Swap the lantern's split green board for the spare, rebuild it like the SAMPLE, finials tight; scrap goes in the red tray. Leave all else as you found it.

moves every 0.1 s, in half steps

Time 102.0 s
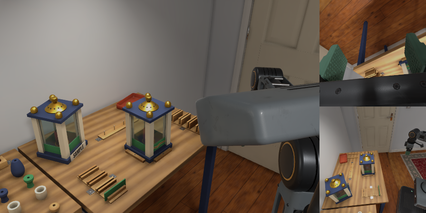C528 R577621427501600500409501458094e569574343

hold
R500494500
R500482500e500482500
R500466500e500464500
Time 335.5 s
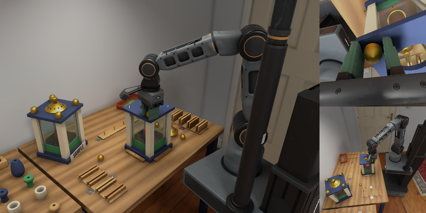C528 R494631475500600500432500573033e574555462

R500500500499378502500
R500500500499378502500
R500498500502380501500
R500500500502380501500
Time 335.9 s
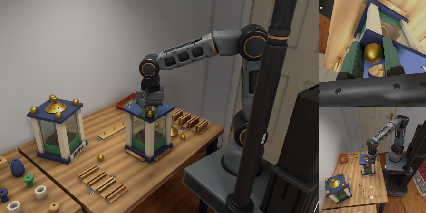C528 R494631475500600500400500492033e574555462

R500500500500380500500
R500500500500378500500
R499500502500378500500
R500500500502378501500
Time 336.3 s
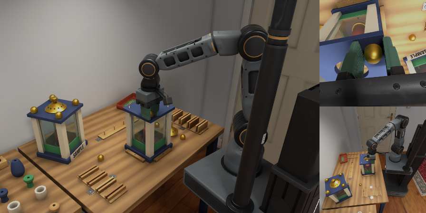C528 R494631475500600500444500417033e573555462

R500500500502380501500
R500500500500380500500
R500500500500378500500
R500500500500378500500
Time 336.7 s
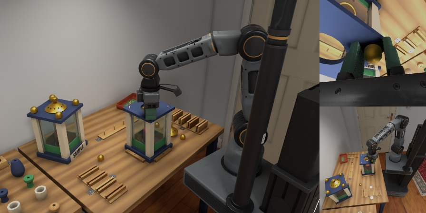C528 R494631475500600500529500404033e573555462

R502498501500380500500
R500500500500380500500
R500500500501378503500
R500500500501378503500
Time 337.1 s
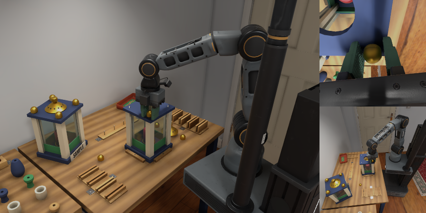C528 R494631475500600500593500463033e574555462

R502500501502380501500
R500500500500380500500
R500500500500378500500
R500500500502378501500
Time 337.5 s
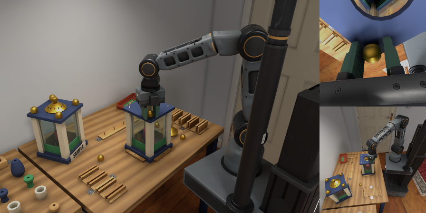C528 R494631475500600500587500549033e574555462

R500500500502380501500
R500500500500388500467
R500500500500428500500
hold
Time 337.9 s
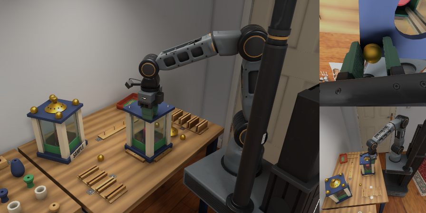C528 R494631475500600500540500592033e574555462

R500500500500496500500
hold
hold
hold
hold
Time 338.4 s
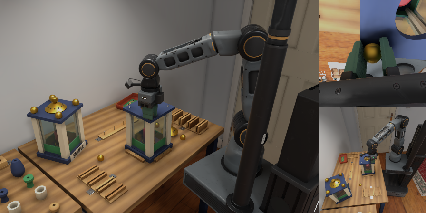C528 R494631475500600500539500592025e574555462

R499500502500508500500
R500500500500550500500
R500500500500594500500
R501500503498616499500
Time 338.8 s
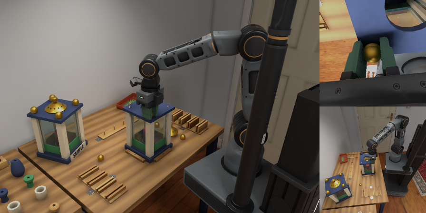C528 R494631475500600500569500573025e574555462

R501500503498620499500
R501500503500622500500
R501500503500622500500
R501500503498622499500
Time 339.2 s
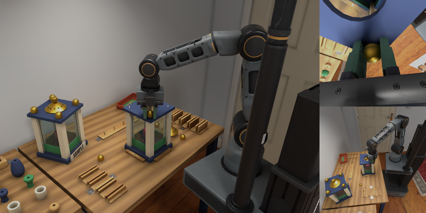C528 R494631475500600500600500492025e574555462

R502500501498622499500
R502500501499620497500
R502500501499620497500
R502500501498622499500
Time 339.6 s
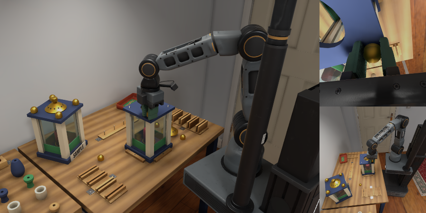C528 R494631475499600500556501417025e574555462

R502500501498622499500
R502500501498622499500
R502500501498620499500
R502500501497620498500
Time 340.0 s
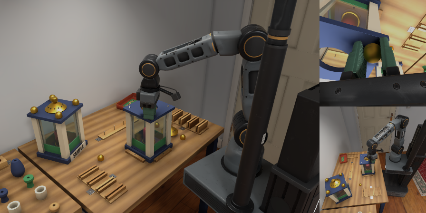C528 R494631475499600501471501404025e574555462

R503500499497622498500
R503500499498622499500
R503500499500622500500
R503500499498622499500
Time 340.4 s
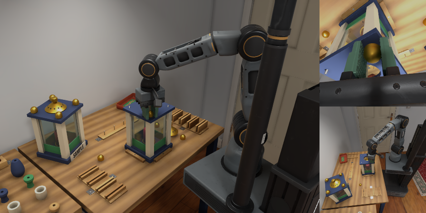C528 R494631476500600500407500463025e573555462

R501500498498620499500
R501500498500620500500
R500500500500622500500
R500500500498622499500
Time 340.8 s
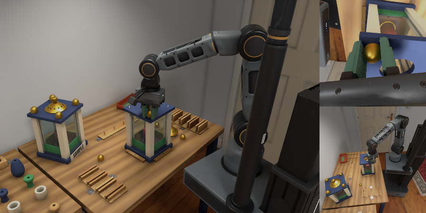C528 R494631476500600500413500549025e574555462

R500500500498622499500
R500500500498622499500
R500500500498612499500
R500500500498572499500
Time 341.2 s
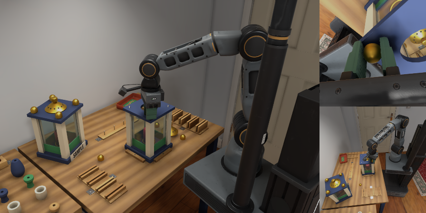C528 R494631475500600500481499598025e574555462

hold
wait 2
R500500500500500500510
R500500500500500500508
hold
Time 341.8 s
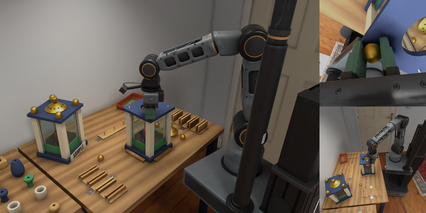C528 R494631475500600501493499600025e574555462

hold
hold
hold
R500498500500474500500
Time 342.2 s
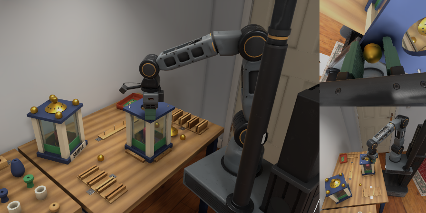C528 R494631475500600500491500600033e574555462

R500498500500426500500
R500500500500392500500
R500500500500380500500
R500500500500378500500
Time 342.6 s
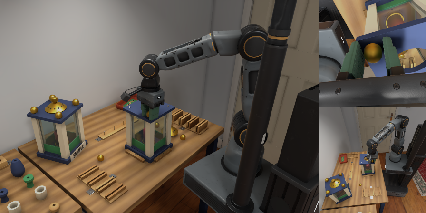C528 R494631475500600500424500565033e574555462

R500500500500380500500
R500500500500380500500
R500500500499378502500
R500500500499378502500
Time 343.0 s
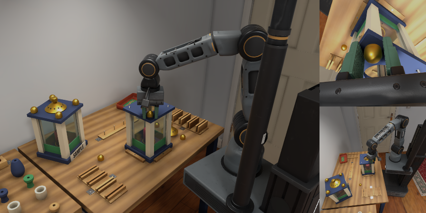C528 R494631475500600500402500481033e574555462

R501500503502380501500
R499500502502380501500
R500500500500378500500
R500500500500378500500
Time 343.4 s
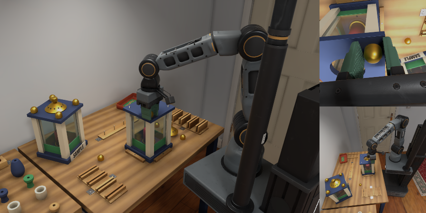C528 R494631475500600500453500412033e573555462

R500500500502380501500
R500500500502380501500
R500500500500378500500
R500500500500378500500
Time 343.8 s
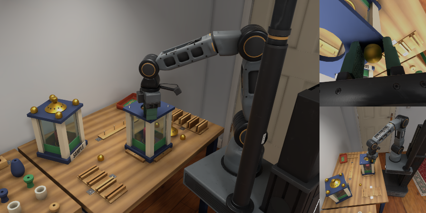C528 R494631475500600500540500408033e573555462

R500500500500380500500
R500500500500380500500
R500500500499378502500
R502500501501378503500
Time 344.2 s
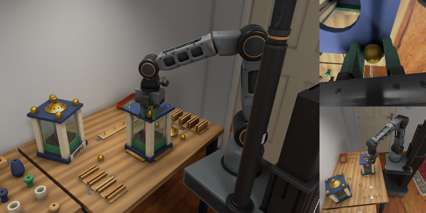C528 R494631475500600500596500473033e573555462

R502498501502380501500
R500498500502380501500
R498500499500378500500
R500500500500378500500
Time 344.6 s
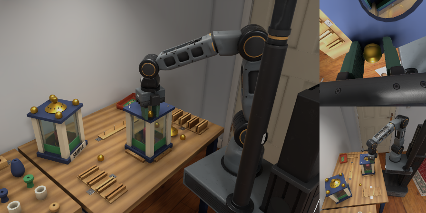C528 R494631475500600500581500559033e574555462

R500500500500378500500
R500500500501406503467
R500500500499454502500
R502500501500488500500
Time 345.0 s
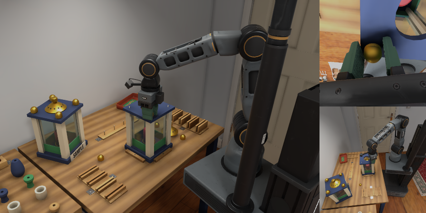C528 R494631475500600500539500592033e574555462

hold
R500500500
hold
hold
hold
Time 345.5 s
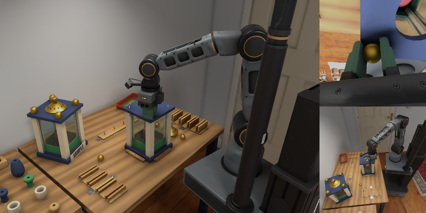C528 R494631475500600500539500592025e574555462

R500500500500526500500
R500500500500574500500
R500500500500608500500
R500500500498620499500
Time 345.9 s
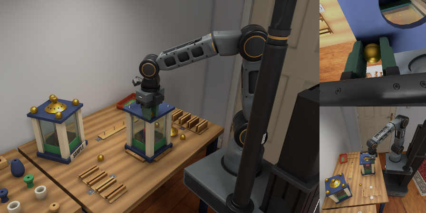C528 R494631475500600500576500565025e574555462

R502500501498622499500
R502500501498622499500
R502500501498620499500
R502500501498620499500
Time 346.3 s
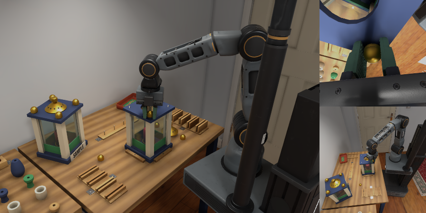C528 R494631475499600500598501481025e574555462

R502500501499622497500
R502500501499622497500
R502500501499622497500
R502500501498622499500
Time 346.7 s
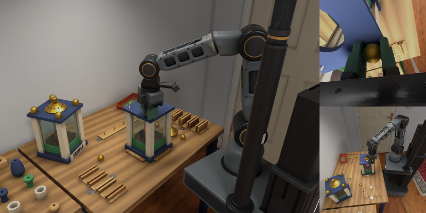C528 R494631475499600501547501412025e574555462

R502500501498620499500
R502500501498620499500
R502500501497622498500
R502500501498622499500
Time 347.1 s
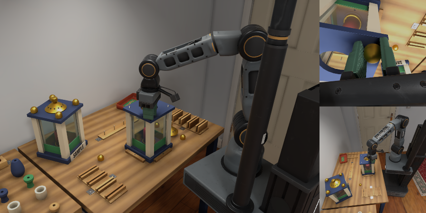C528 R494631475500600501460501408025e574555462

R502500501497622501500
R502500501497620501500
R500500500498622499500
R500500500498622499500
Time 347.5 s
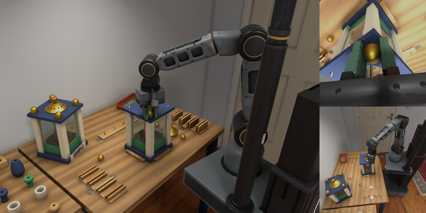C528 R494631475500600500404500473025e573555462

R500500500500622500500
R500500500500620500500
R500500500498620499500
R500500500498620499500
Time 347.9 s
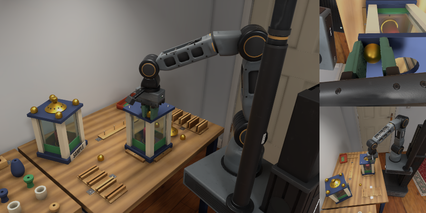C528 R494631475500600500419500558025e574555462

R500500500498622499500
R500500500498622499500
R500500500498594499500
R500498500498548499500
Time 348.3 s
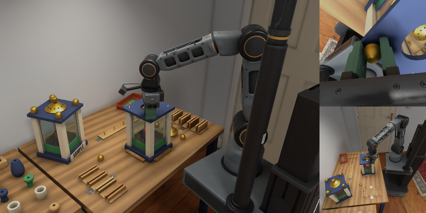C528 R494631475499600500488499599025e574555462

hold
hold
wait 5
R500496500500500500510
R500496500500500500509
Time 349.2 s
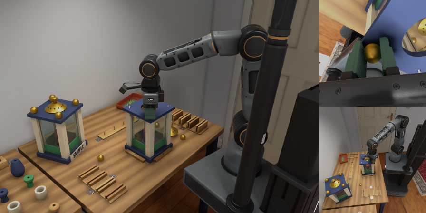C528 R494631475500600500493500600025e574555462

hold
hold
hold
hold
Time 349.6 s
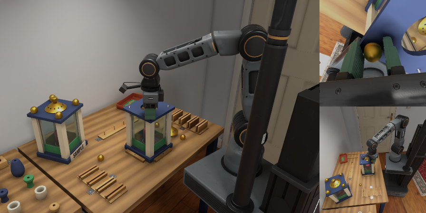C528 R494630475499600500493500600034e574555462

R502502501500474500500
R502502501500426500500
R500500500500392500500
R500500500500380500500
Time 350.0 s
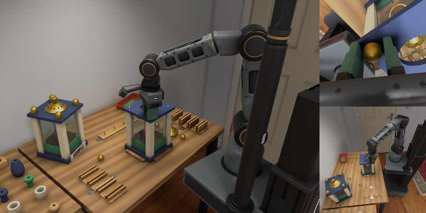C528 R494631475500600500450500586034e574555462

R500500500500378500500
R500500500502378501500
R500500500502378501500
R500500500500380500500
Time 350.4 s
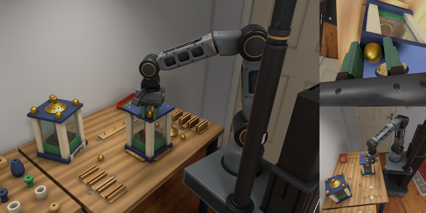C528 R494631475500600500401500514034e574555462

R500500500500380500500
R500500500500378500500
R500498500500378500500
R500500500500380500500
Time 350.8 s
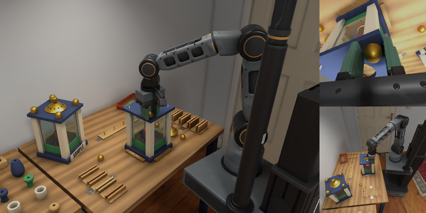C528 R494631475500600500427500432034e573555462

R500500500501380503500
R500500500501378503500
R502500501500378500500
R499500502500378500500
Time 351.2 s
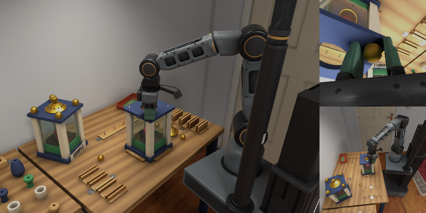C528 R494631475500600500507500400034e574555462

R499500502502380501500
R500500500502380501500
R501500498502378501500
R500500500500378500500
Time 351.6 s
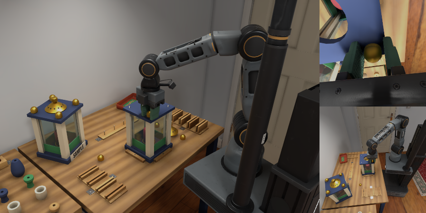C528 R494631475500600500582500443034e574555462

R500500500500380500500
R500500500502380501500
R500498500501378503500
R502498501500378500500
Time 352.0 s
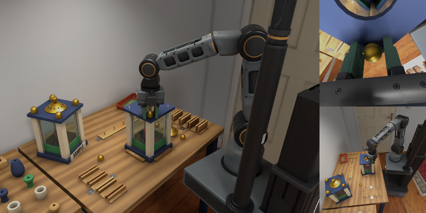C528 R494631475500600500596500529034e574555462

R500500500500380500500
R500500500502380501500
R500500500501406503467
R500500500500452500500
